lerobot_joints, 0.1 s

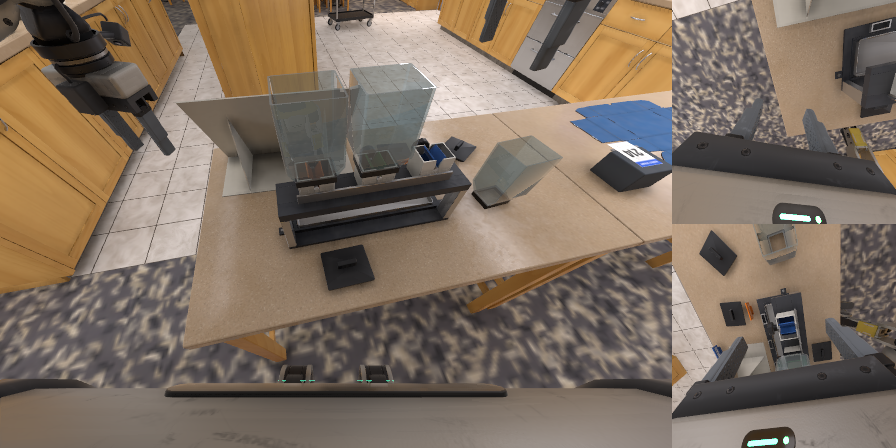R joints 118 34 -100 63 -79 106 104, 538 -273 1172, 4 -11 -99, -97 -25 -1, 110. L joints 85 59 -69 94 -91 107 21, 458 330 1052, 0 0 -100, -22 -98 0, 56. Torso joints 429. Base. Head 0 54. Camera 113 0 1292, 58 0 -81, 0 -100 0
{"right_j1.pos": 117.5, "right_j2.pos": 33.6, "right_j3.pos": -100.2, "right_j4.pos": 63.1, "right_j5.pos": -78.9, "right_j6.pos": 106.3, "right_j7.pos": 103.6, "right_grip.pos": 100, "left_j1.pos": 85.1, "left_j2.pos": 59.2, "left_j3.pos": -68.8, "left_j4.pos": 93.9, "left_j5.pos": -91.4, "left_j6.pos": 106.9, "left_j7.pos": 21.2, "left_grip.pos": 51, "t1.pos": 429.1, "forward.pos": 0.0, "left.pos": 0.0, "turn_left.pos": 0.0, "pan.pos": 0.0, "tilt.pos": 54.4}

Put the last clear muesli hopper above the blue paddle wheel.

{"right_j1.pos": 117.3, "right_j2.pos": 36.1, "right_j3.pos": -101.9, "right_j4.pos": 59.0, "right_j5.pos": -83.1, "right_j6.pos": 105.9, "right_j7.pos": 95.4, "right_grip.pos": 100, "left_j1.pos": 85.1, "left_j2.pos": 59.2, "left_j3.pos": -68.8, "left_j4.pos": 93.9, "left_j5.pos": -91.4, "left_j6.pos": 106.9, "left_j7.pos": 21.3, "left_grip.pos": 51, "t1.pos": 429.1, "forward.pos": -0.1, "left.pos": 0.0, "turn_left.pos": 0.0, "pan.pos": 0.0, "tilt.pos": 54.4}
